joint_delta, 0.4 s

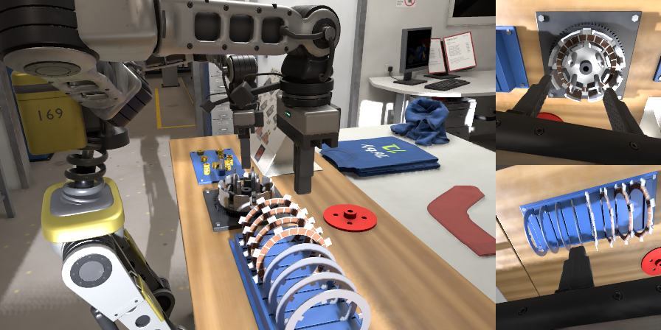R joints 40 121 -39 114 114 -85 14, 260 -485 233, 0 0 -100, 18 98 0, 0. L joints 98 -5 -96 92 -83 80 -107, 329 -123 139, 1 -6 -100, 40 91 -5, 73. Torso joints 434. Base. Camera -13 -915 468, 37 85 -37, 91 -41 -2

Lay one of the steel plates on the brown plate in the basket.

R497495494498497504499522 L499498499497500500500500 B500500500
